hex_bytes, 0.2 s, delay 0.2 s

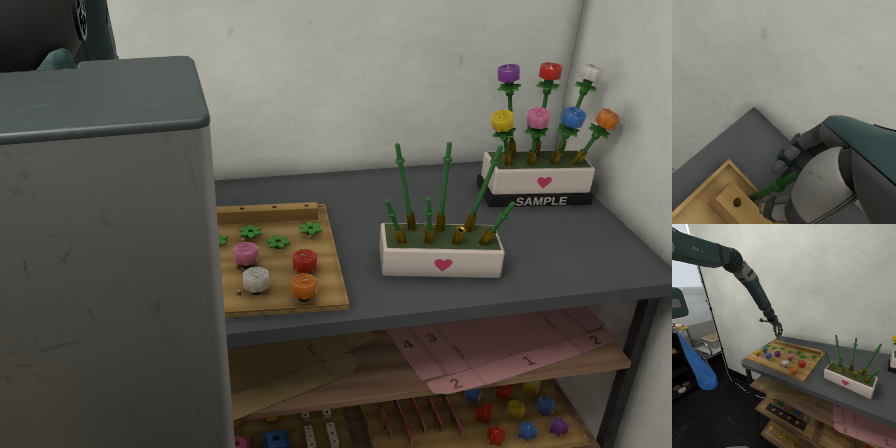R -386 595 1110, 0 100 -1, -22 0 97, 24, tips 15 27 124, 24 67 125, 6 67 125. Base. Camera 669, 1 51 86, 100 -2 0

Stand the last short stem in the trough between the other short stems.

7F57FE804800800800E4980181E8018017CE8018007CE801800800800
